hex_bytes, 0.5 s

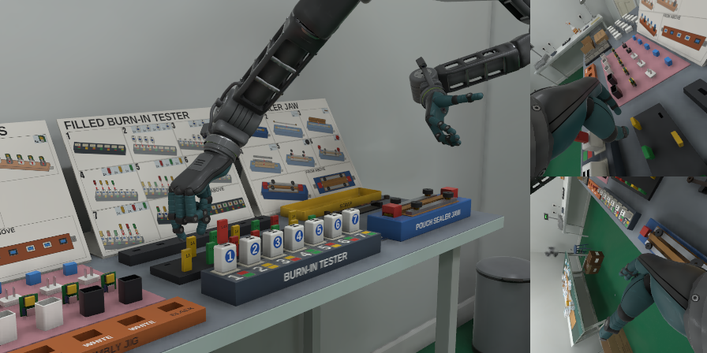R 451 134 1482, 58 -2 -81, -59 68 -43, 96, tips 15 -12 123, 21 106 124, 4 106 125, -13 107 122. L -130 299 1105, 0 100 3, 67 -2 74, 14, tips 15 -26 124, 15 -68 126, 6 -43 73, -10 -40 66. Base. Camera 391, 0 18 98, 100 0 0

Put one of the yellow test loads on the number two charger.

8008008008008008000008008008008008008008008008008008008008848048928247C5840D86800800800800800800800800800800800800800800800
